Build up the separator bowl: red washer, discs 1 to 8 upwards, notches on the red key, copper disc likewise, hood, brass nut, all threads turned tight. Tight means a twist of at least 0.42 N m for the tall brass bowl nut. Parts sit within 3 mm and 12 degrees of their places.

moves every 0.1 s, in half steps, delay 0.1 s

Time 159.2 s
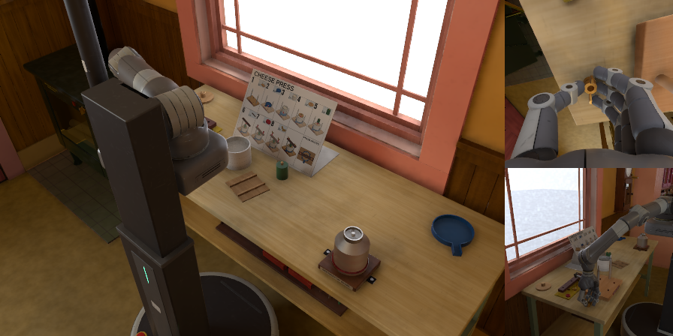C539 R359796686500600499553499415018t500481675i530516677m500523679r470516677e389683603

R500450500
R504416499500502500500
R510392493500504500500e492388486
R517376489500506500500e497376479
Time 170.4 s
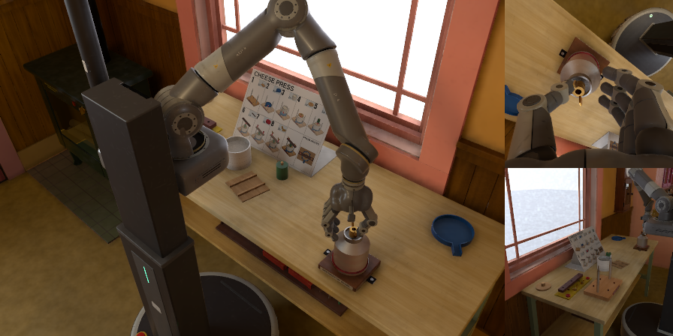C539 R556757485499600500402499518047t500462677i530531678m500532678r470531678e518622547

R464502514500482500500t500504499
R473504527500480500500t500506499
R487506539501478501500t500506499
R505504544501478501500t500504499
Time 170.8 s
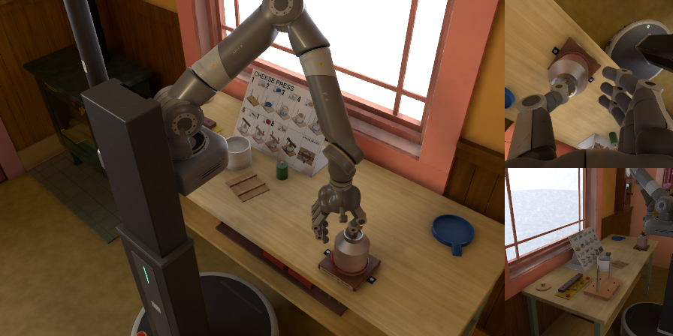C539 R549756485500600500400500507047t500462677i530531678m500532678r470531678e515618547

R523504533500478500500
R535504523500480500500
R542504507500480500500t500498501
R546504493500480500500t500497501
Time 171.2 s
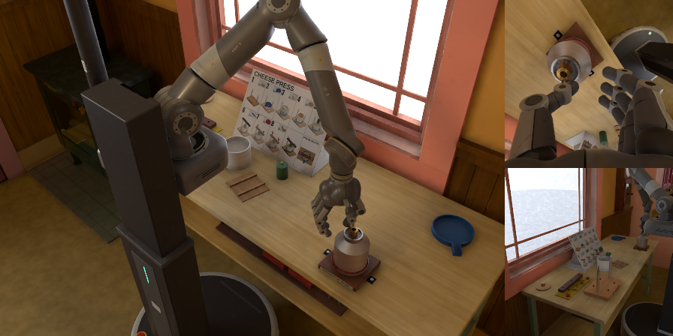C539 R551757493500600500401500490039t500470675i530531678m500532678r470531678e514618550

R539502475500480500500t500496501
R530502462500482500500t500495501
R516502455500482500500t500495501
R502502452500482500500t500496501
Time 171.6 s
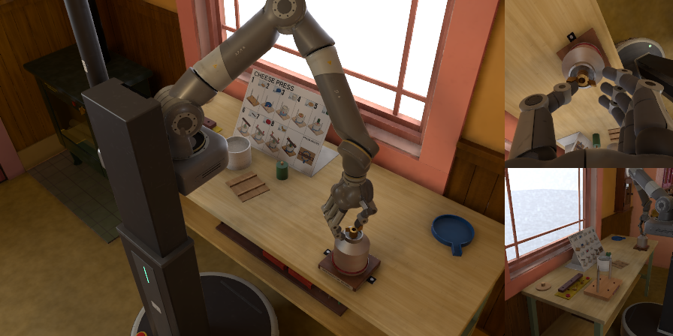C539 R559757489500600500403500475041t500468675i530531678m500532678r470531678e517621547

R485502457500480500500t500498501
R473504465500480500500
R464504479499482499500t500502500
R461502493500482500500t500504499
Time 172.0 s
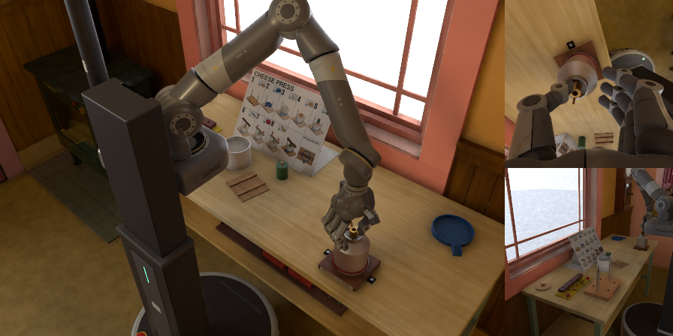C539 R557757481499600500408500460047t500461677i530531678m500532678r470531678e519621541

R461502511500482500500t500506499
R468506530500480503500t500506499
R484506542500478503500t500504499
R500504541501478501500
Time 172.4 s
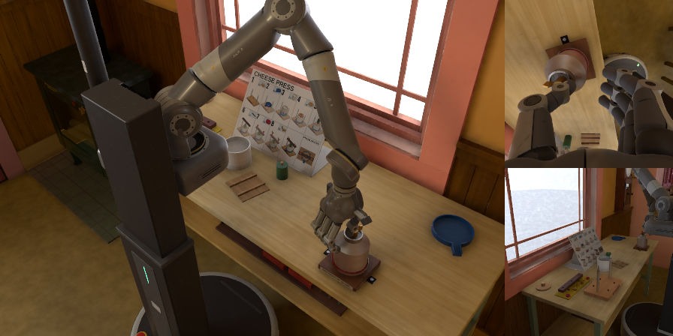C539 R551757480500600500413500451044t500465676i530532678m500532678r470531678e516617540

R517504536500478500500
R531504528500480500500
R542504516500480500500t500497501
R547504500500480500500t500496501
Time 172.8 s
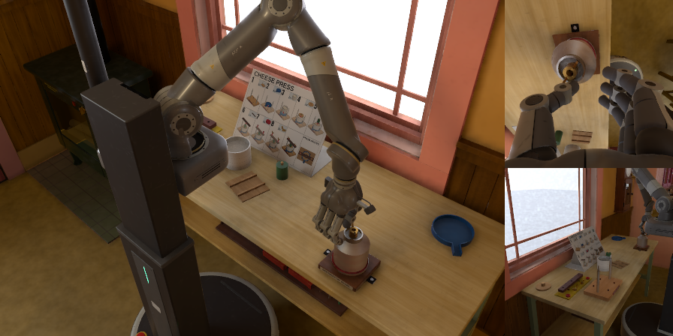C539 R553757488500600500423500436039t500470675i530531678m500532678r470531678e515617543

R542504483500486500500t500495501
R534502472500490500500t500495501
R520502463t500495501
R509502462
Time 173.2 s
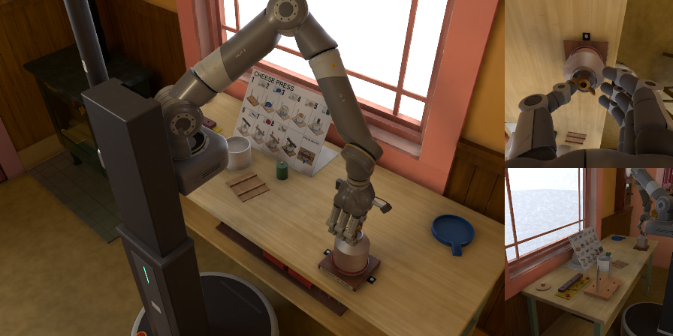C539 R561757486500600500431500427043t500466676i530531678m500532678r470531678e518620542

R500504500
R498506545t500502500
R500506550
Rt500503499
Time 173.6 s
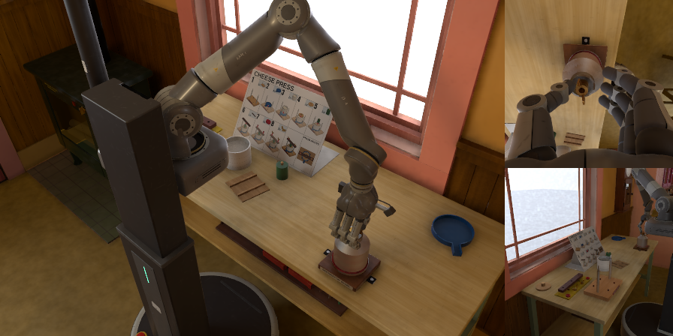C539 R562758486500600500432500427046t500463677i530532678m500532678r470531678e519621542

hold
hold
R500502500500528500500t500504500i500497500m500497500r500497500
R500502503500554500500t500505500i500496500m500495500r500496500
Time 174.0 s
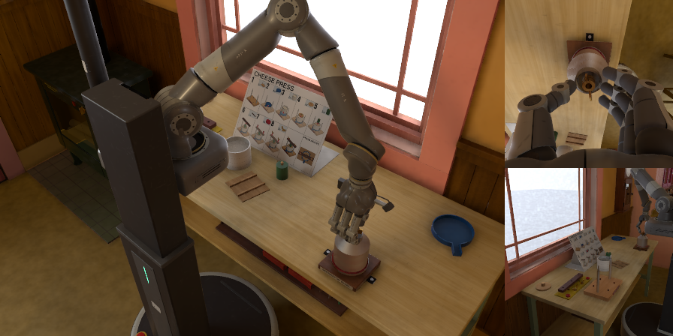C539 R562758489500600500431500427043t500465676i530532678m500532678r470531678e518621543

R500502500500564500500m500495500r500496500
R499502499500564500500t500505500i500496500m500495500r500496500
R500502500500564500500t500505500i500496500m500495500r500496500
R500502500500564500500t500505500i500496500r500496500
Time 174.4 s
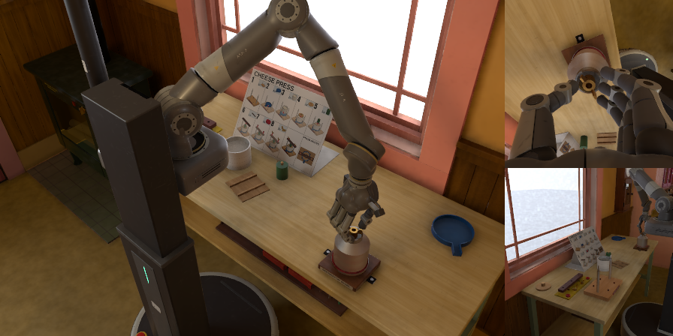C539 R562758489500600500407500464034t500470676i530528678m500527678r470527678e519622546

R500502500500564500500t500503499i500499500r500499500
R500502500500564500500t500511497i500495499m500494499r500495499
R500502500500564500500t500502499i500499500m500498499r500499500
R500502500500564500500t500507498i500497499m500496498r500497499
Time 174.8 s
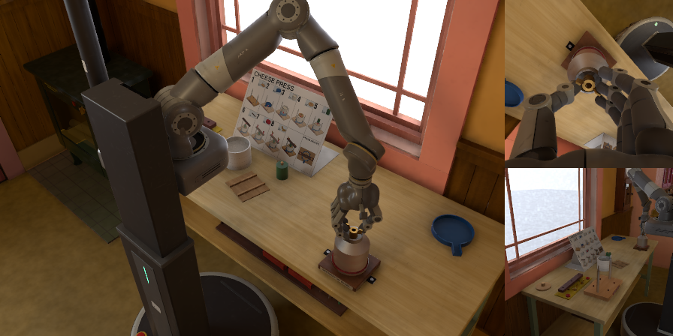C539 R562758489500600500401500513025t500475675i530524678m500524678r470524678e519624549

R500502500500564500500t500508497i500497499m500494498r500496499
R500502500500564500500t500508498m500495499r500497499
R497502500500566500500
R497502500501566501500t500502500i500500501m500497500r500500501
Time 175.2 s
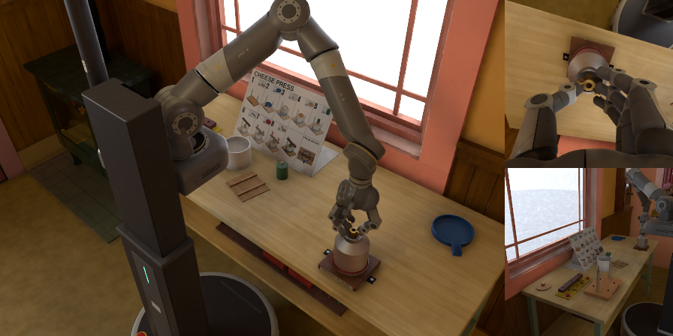C539 R563758489500600500419500558019t500479674i530521677m500521677r470520677e519626551

R497502500501564501500t500500501i500501501m500499500r500501501
R497502500500564500500i500502501r500502501
R497504500500566500500t500499500
R497504500500566500500m500499500
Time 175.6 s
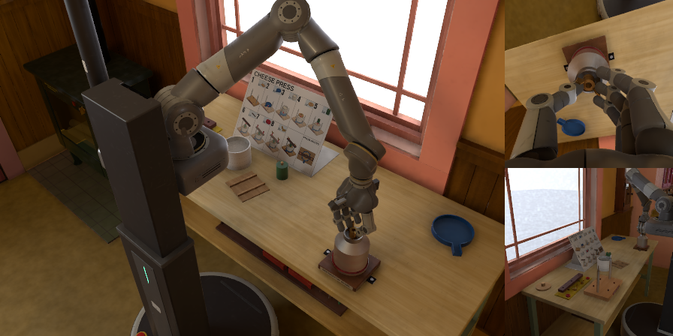C539 R563758489500600500450500587020t500478675i530521677m500521678r470520677e520628553

R497504500500564500500t500499500i500501500r500501500
R497504500500566500500m500501500
R497504500501566501500
R496504498501564501500
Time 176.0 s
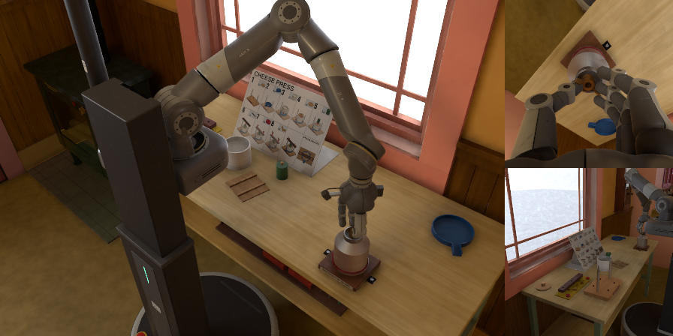C539 R563758489501600500503500600022t500477675i530522677m500522678r470522677e520629554

R494504500500550500500t500499500
R499502501500490500500
hold
Rt500501500m500497499
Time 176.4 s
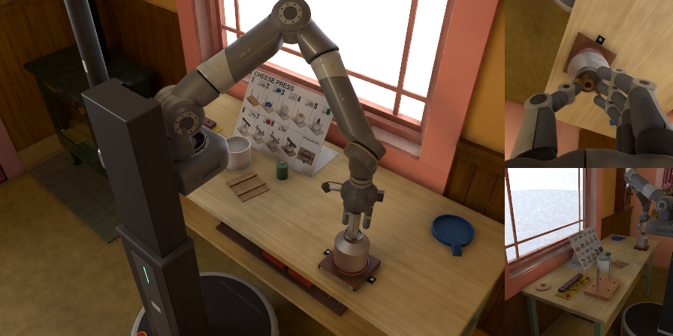C539 R563758489500600500524500597025t500476675i530522677m500524678r470522677e520630555

hold
R500502500m500498500
R500498500
R500478500t500501500m500499500
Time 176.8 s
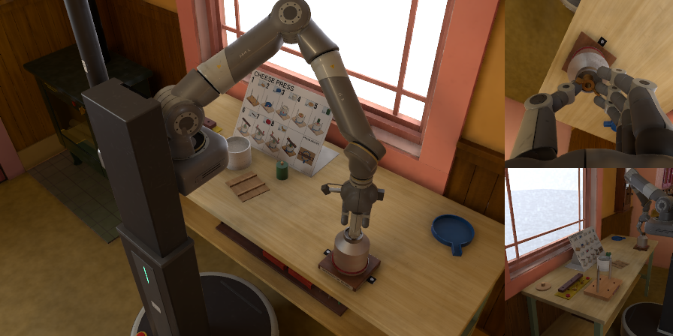C539 R563758489500600500521500598023t500476675i530522677m500522678r470522677e520630554

R500456500t500499500i500501500m500501500r500501500
R499436499t500497500i500503500m500503500r500503500
R500432500t500492500i500508500m500508500r500508500
R500446500t500484500i500516500m500516500r500516500
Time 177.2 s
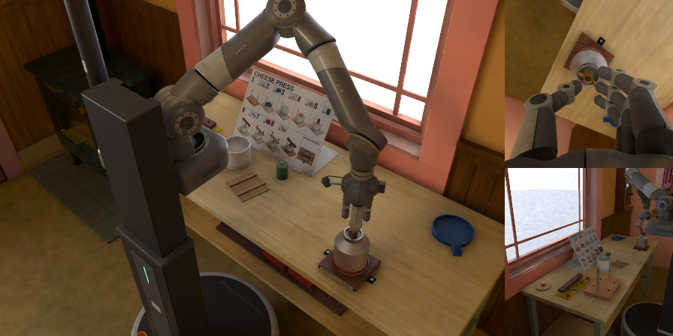C539 R563749489500600500521500598025t500475676i530523677m500523678r470523678e516624555

R500464500t500479500i500520500m500520500r500521500
R500484500m500516500
Ri500509500
R500502500
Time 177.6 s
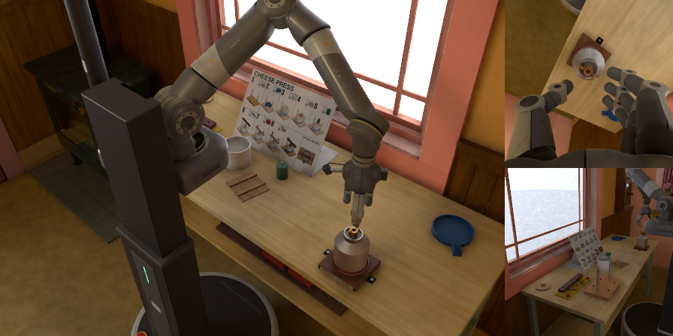C539 R563740489500600500521500598057t500459676i530539678m500539678r470539678e512619556

hold
hold
hold
Rr500500501
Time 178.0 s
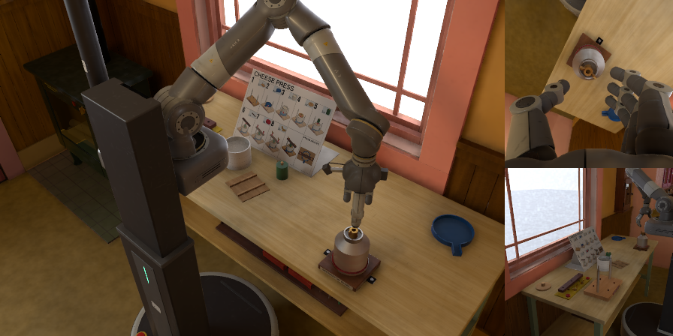C539 R563740489500600500521500598069t500453676i530545678m500545678r470545677e512619556

hold
hold
hold
hold
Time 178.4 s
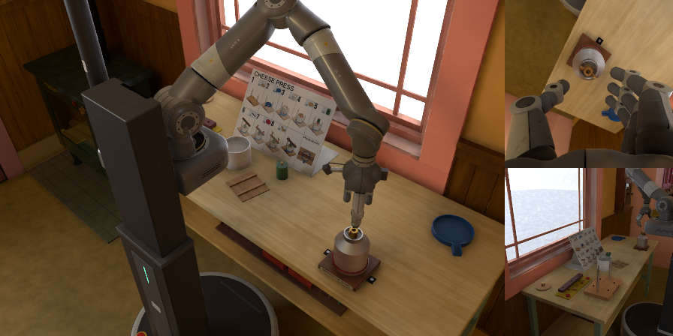C539 R563740489500600500521500598069t500452676i530545678m500545678r470545678e512619556

done
